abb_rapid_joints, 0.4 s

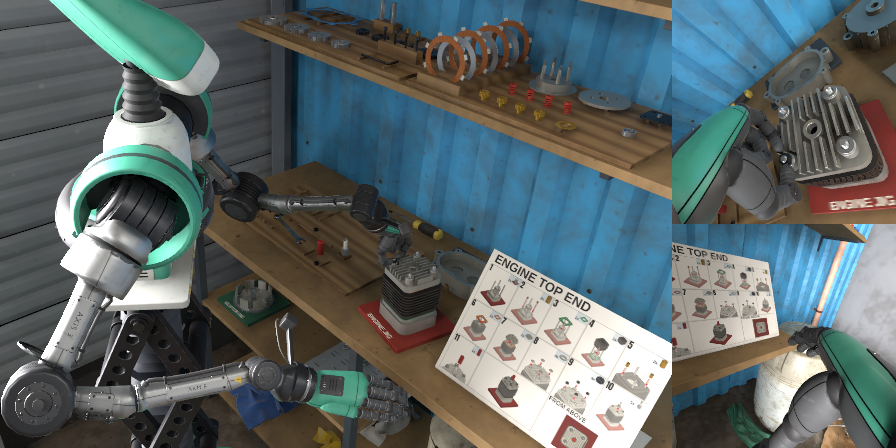R joints -42 36 9 129 -3 -25 67, 383 -292 166, 51 29 -81, 84 -38 39, 96, tips 15 -21 118, 21 115 119, 4 116 120, -12 116 116, -28 111 97. L joints 28 13 -36 95 -9 -98 67, 514 132 167, -1 1 -100, -79 -61 0, 9, tips 18 -30 107, 18 -64 107, 7 -44 74, -10 -40 66, -22 -39 60. Torso joints 445. Base. Camera 184 -1098 1038, 13 84 -52, 99 -12 5
T_ROB_R: MoveAbsJ [-41.6,35.7,8.9,129.2,-2.6,-25.3,67.4], vmax, fine, tool0;
T_ROB_R: g_MoveTo 96.0;
T_ROB_R: Set_thumb [15.5,-20.7,118.1];
T_ROB_R: Set_index [21.4,115.3,118.7];
T_ROB_R: Set_middle [3.7,115.7,120.1];
T_ROB_R: Set_ring [-12.2,115.6,116.5];
T_ROB_R: Set_little [-27.7,111.4,97.2];
T_ROB_L: MoveAbsJ [28.2,12.6,-36.3,94.6,-9.2,-98.4,67.2], vmax, fine, tool0;
T_ROB_L: g_MoveTo 8.9;
T_ROB_L: Set_thumb [18.0,-30.1,106.8];
T_ROB_L: Set_index [17.6,-64.3,107.3];
T_ROB_L: Set_middle [6.6,-43.7,73.6];
T_ROB_L: Set_ring [-9.8,-40.0,65.8];
T_ROB_L: Set_little [-21.5,-38.8,59.6];
Set_torso [445.0];
Set_base [0.0,0.0,0.0];

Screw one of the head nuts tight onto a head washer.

T_ROB_R: g_MoveTo 95.6;
T_ROB_R: Set_thumb [15.5,-20.9,118.0];
T_ROB_R: Set_index [21.4,115.4,118.7];
T_ROB_R: Set_middle [3.8,115.9,119.6];
T_ROB_R: Set_ring [-12.1,115.4,116.9];
T_ROB_R: Set_little [-27.9,113.3,96.4];
T_ROB_L: MoveAbsJ [28.3,12.3,-36.3,94.2,-9.5,-98.4,67.6], vmax, fine, tool0;
T_ROB_L: g_MoveTo 4.3;
T_ROB_L: Set_thumb [17.4,-33.7,104.8];
T_ROB_L: Set_index [18.1,-61.2,106.4];
T_ROB_L: Set_middle [6.6,-43.9,73.5];
T_ROB_L: Set_ring [-9.9,-40.0,65.6];
T_ROB_L: Set_little [-21.1,-39.2,59.3];
